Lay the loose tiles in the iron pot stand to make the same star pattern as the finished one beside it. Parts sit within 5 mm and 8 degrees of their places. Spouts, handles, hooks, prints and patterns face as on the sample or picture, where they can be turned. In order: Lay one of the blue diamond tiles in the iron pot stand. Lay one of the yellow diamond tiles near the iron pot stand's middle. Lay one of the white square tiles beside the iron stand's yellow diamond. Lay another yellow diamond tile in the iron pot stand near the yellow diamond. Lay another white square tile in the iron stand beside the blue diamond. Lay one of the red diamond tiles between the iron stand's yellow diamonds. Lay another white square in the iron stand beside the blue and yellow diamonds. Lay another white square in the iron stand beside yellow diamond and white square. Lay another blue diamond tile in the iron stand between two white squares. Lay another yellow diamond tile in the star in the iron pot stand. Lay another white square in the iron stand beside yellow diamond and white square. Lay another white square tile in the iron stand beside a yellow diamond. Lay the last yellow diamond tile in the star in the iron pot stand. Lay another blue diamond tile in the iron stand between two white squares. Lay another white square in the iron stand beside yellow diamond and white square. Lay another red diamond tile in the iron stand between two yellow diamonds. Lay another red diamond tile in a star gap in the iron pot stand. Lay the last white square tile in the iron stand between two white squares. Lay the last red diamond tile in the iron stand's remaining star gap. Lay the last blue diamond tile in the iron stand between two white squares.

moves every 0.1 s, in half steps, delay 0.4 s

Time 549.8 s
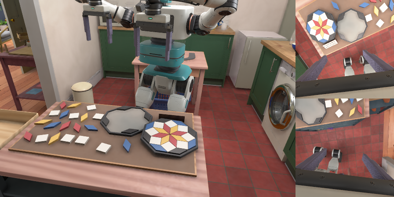C528 R437562524500600500410500544128e401507588 L506566465500600500410500544128e580511476

hold
B505500506
B517500520
L501502497 B528501533
R500502493 B531501536
B523501527
B510500513
R499498506 L499496506 B504500512
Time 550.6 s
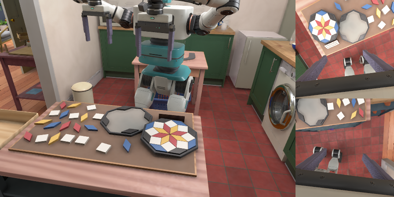C528 R438562513500600500408500539128e398507576 L510565459500600500408500539128e583511474

B507500524
L501502497 B514501541
L504504495 B519501554
R503500498 B522501563
